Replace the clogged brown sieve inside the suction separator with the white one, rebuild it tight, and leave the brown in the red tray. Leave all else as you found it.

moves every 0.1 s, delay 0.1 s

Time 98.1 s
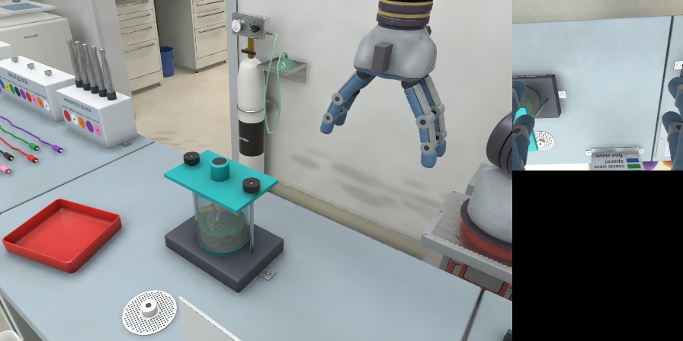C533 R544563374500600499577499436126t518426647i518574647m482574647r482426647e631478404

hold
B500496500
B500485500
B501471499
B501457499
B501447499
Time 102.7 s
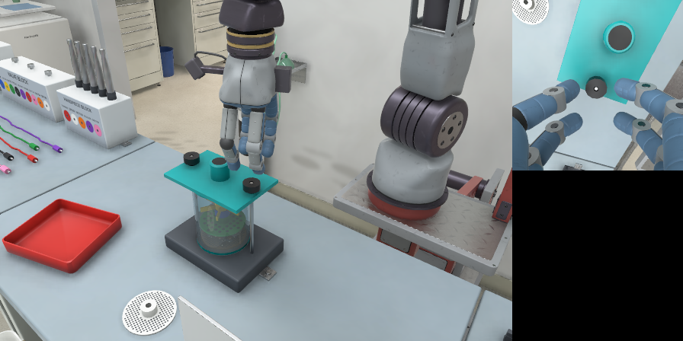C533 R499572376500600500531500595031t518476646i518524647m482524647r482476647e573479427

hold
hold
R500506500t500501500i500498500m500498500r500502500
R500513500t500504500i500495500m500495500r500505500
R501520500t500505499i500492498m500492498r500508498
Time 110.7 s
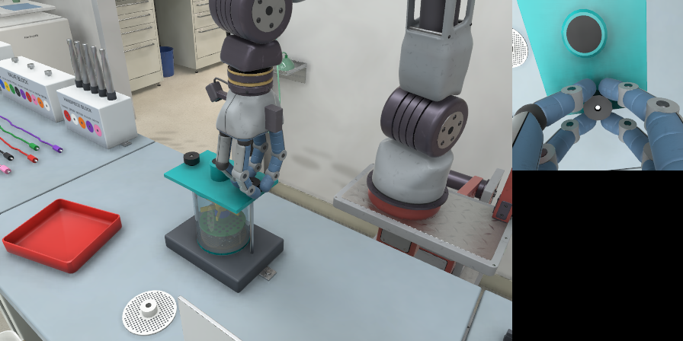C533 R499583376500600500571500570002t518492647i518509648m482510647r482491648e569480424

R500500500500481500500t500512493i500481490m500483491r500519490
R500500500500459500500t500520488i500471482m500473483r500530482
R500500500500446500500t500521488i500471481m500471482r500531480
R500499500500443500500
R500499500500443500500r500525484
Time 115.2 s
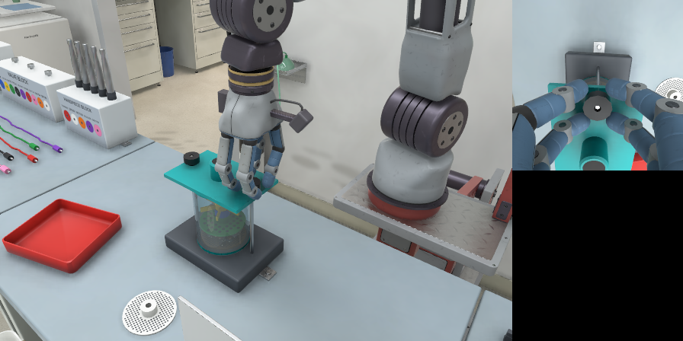C533 R499583376500600500436500423016t518484647i518516647m482516647r482484647e569480424

R500500500500558501500
R500500500500557501500
R499500501499557500500
R500500500499558500500
R500500500500558500500
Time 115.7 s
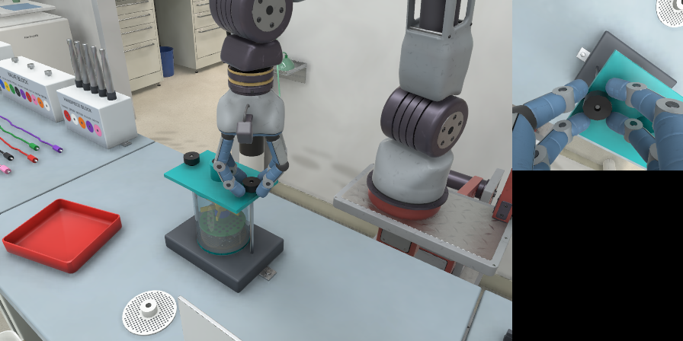C533 R499583377500600500401500517016t518484647i518516647m482516647r482484647e569480424

R500500500500558501500
R500500500500558501500
R501500500500557500500
R500500500500557500500
R500500500500558500500
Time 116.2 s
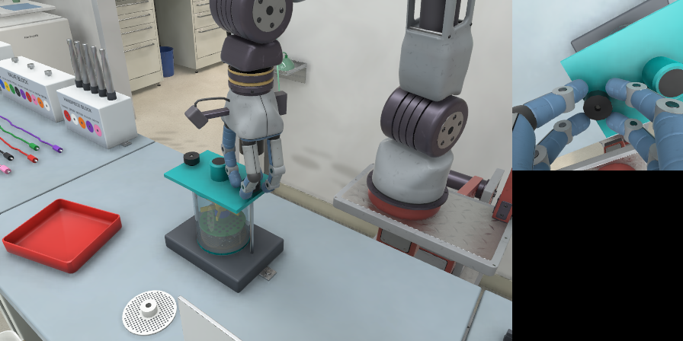C533 R499583376500600500465500594016t518484647i518516647m482516647r482484647e569480424

R500500500500558501500
R500500500500558501500
R500500500500556500500t500502500i500498500m500499500r500501500
R500500500500542500500t500505500i500494500m500495500r500505500
R500500500500523500500t500505500
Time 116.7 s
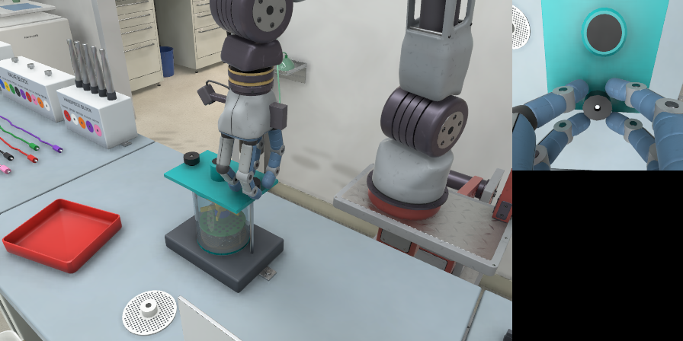C533 R499583376500600500561500579014t518485647i518515647m482515647r482485647e569480424

R500500500500509500500t500506500i500494500m500495500r500505500
Rt500505500i500494500m500495500r500505500
Rt500506500i500494500m500495500r500505500
Rt500503499i500495498m500496499r500504499
Rt500511494i500484491m500485492r500515492
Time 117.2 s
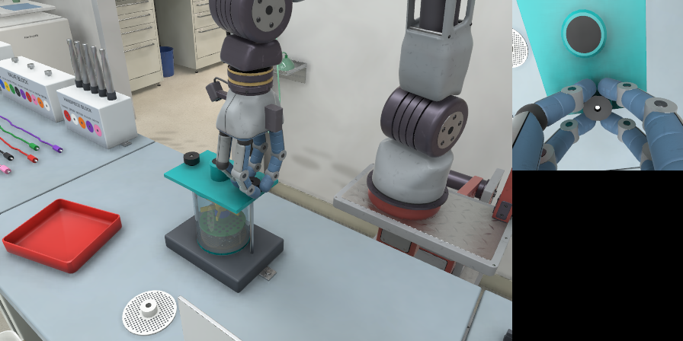C533 R499583377500600500571500570000t518492648i518508648m482510647r482490647e569480424

Rt500518490i500474484m500474485r500526485
Rt500515492i500478487m500478488r500522488
R501499499t500515492i500477487m500478488r500522488
Rt499514493i500478488m500481490r500520489
Rt499515492i500477487m500480489r500522488
Rt499517491i500474485m500477487r500525486
Rt499519489i500471482m500475484r500527483
R500499500500491500500t499520488i500470481m500473483r500529482
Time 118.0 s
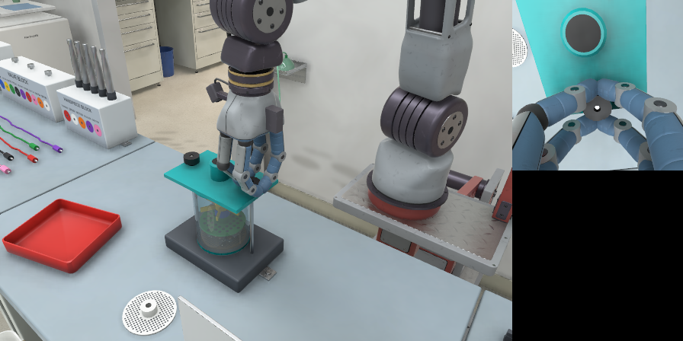C533 R499583376500600500571500570000t519495646i518505646m482504645r482494645e569480424

R500499500500470500500
R500499499500452500500
R500499499500444500500t500517490i500472483m500476486r500526485
R500499499500442499500t500519489i500470481m500474484r500528483
R500499499500442499500m500474483
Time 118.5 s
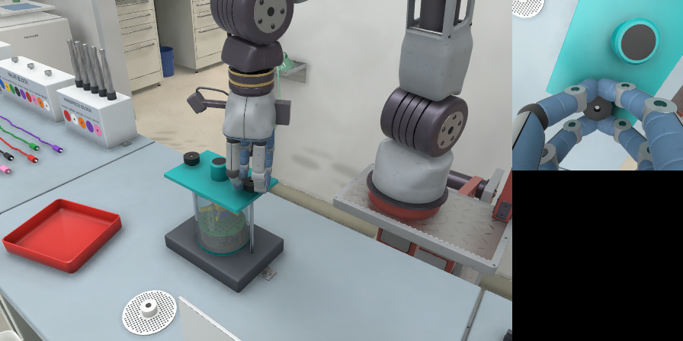C533 R499583377500600500510500600000t519496645i518506646m482504645r482494645e569480424

R500499499500442500500t499519489
R501499499500442500500
R501499499500442499500
R500499500500442499500
R500499500500442499500
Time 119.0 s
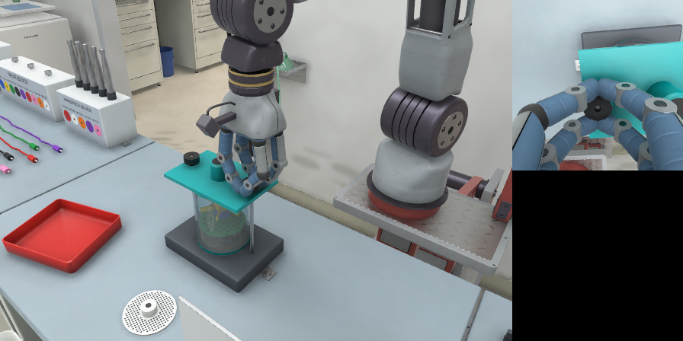C533 R499583376500600500419500558000t519496645i518506646m482504645r482494645e569480424

R501499499500442500500
R501499499500442500500
R501499500500443499500
R501499500500443499500
R501499500500442499500
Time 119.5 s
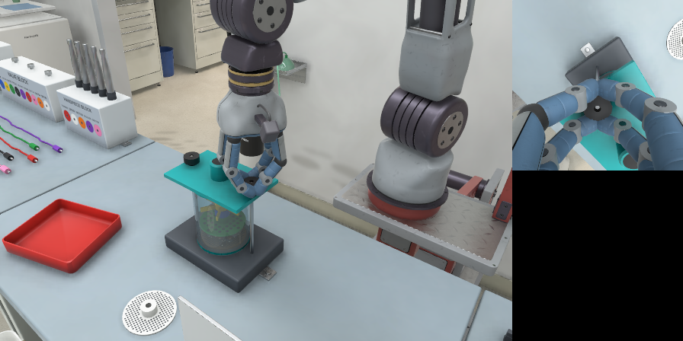C533 R499583376500600500409500459000t519496645i518506646m482504645r482494645e569480424

R501499500500442500500
R501499500501442500500
R501499500501442500500
R501499500500442499500
R501499500500442499500r500528482
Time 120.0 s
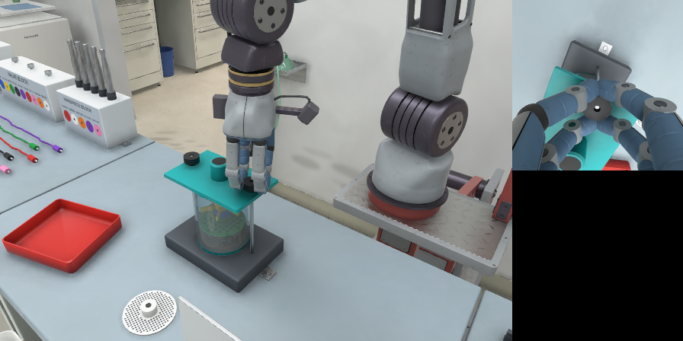C533 R499583376500600500490500401000t519496645i518506646m482504645r482494645e570480424

R501499500500442500500
R501499500500442500500
R501499500501443500500
R500499500501443500500
R500499500500442499500
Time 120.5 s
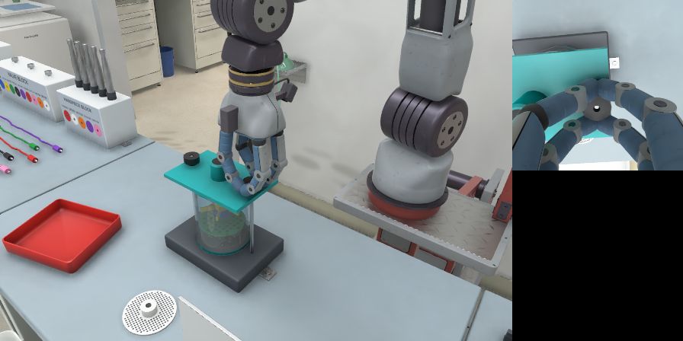C533 R499583376500600500581500441000t519496645i518506646m482504645r482494645e570480424

R500499500500442499500t499518490i500471482m500475485r500527484
R500499500500442500500t499508494i500483490m500486492r500515491
R500499500500449500500t500495500i500501498m500503500r500499499
R500499500500468500500t500489501i500510501m500511502r500491501
R500499499500494500500
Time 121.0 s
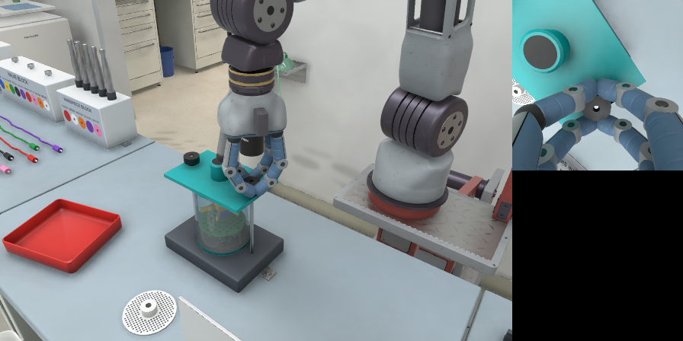C533 R499583376500600500594500533000t519494645i518507645m482505645r482493645e570480424

R500499500500525500500t499491502i500509501m500509502r500491502
R500500500500547500500t499497501i500504501r500495501
R500500500500556501500i500501500r500498500
R500500500500558501500
R500500500500558500500
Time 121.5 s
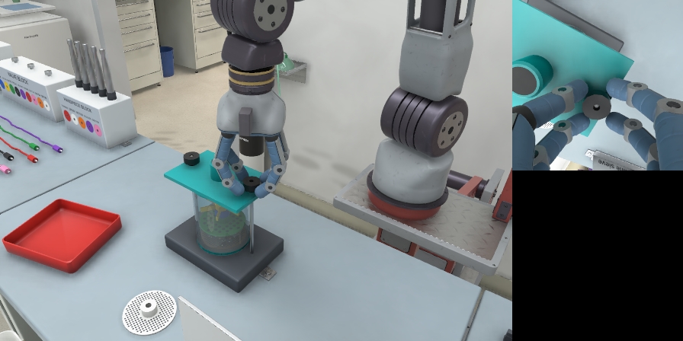C533 R499583376500600500596500472016t518484647i518516647m482516647r482484646e570480424

R500500500500558500500
R500501500500558500500
R500500500500557500500
R500500500500557500500
R500500500500558501500
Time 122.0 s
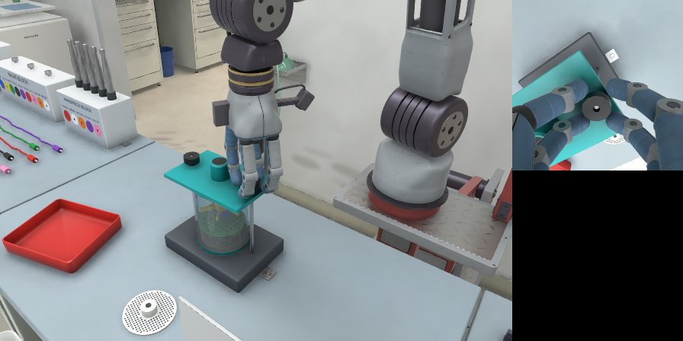C533 R499583376500600500524500403016t518484647i518516647m482516647r482484646e569480424

R500500500500558501500
R500500500500558501500
R500500500499558500500
R500500500499557500500
R500500501500557500500
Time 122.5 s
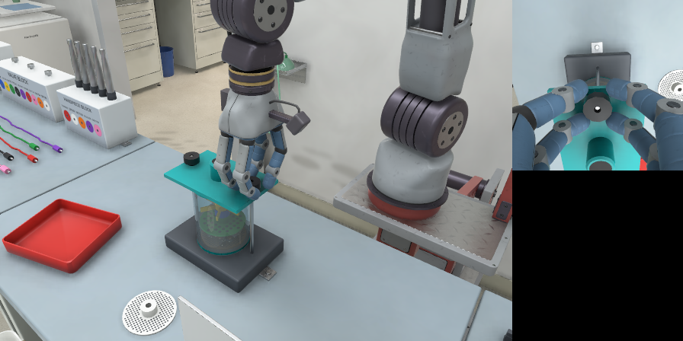C533 R499583376500600500428500431016t518484647i518516647m482516647r482484646e570480424

R500500500500558500500
R500500500500558501500
R500500500500558501500
R500500500500558500500
R500500500500558500500
